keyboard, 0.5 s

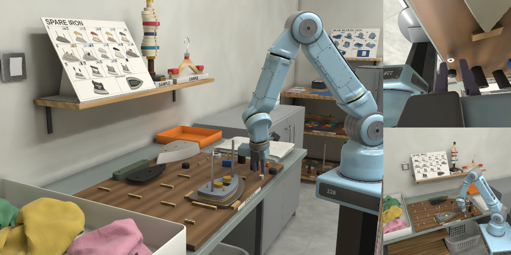R 248 452 1351, 16 96 22, -83 1 56, 22. Base. Camera 513, 0 22 98, 100 0 0

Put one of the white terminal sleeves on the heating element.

> d6 f3 w7 i2 q4 l2
